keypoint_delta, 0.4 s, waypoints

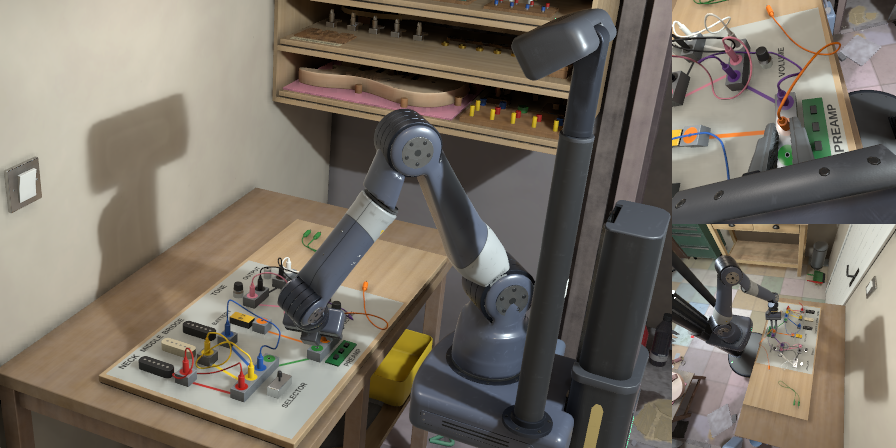R 24 973 1544, 19 72 67, 97 -1 -26, 17. Base. Camera 1035, 2 43 90, 100 -5 0

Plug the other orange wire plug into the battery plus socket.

R500439487491500501500503497 B500500500
